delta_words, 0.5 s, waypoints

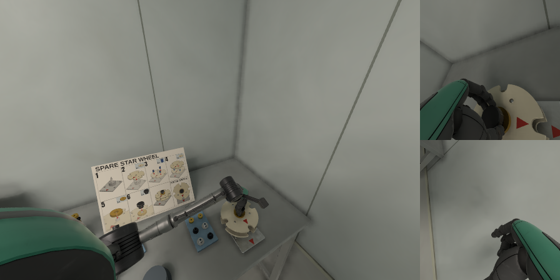R 597 355 -175, 37 93 0, 32 -13 94, 64, tips 15 -7 124, 15 101 125, 6 44 74, -10 41 66, -21 39 60. L 129 532 423, 0 100 0, -49 0 -87, 33, tips 19 -23 124, 24 -70 125, 6 -71 125, -10 -40 59, -21 -40 54. Base. Head 28 25. Camera 1489, 0 43 90, 100 1 0

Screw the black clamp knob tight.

R right 0 tipaway 0t500499500i500500500m500500500r500500499l500500500 L left 1 cw 59 close 15t498462485i498518494m499519493r499498497l500499498 B500500500
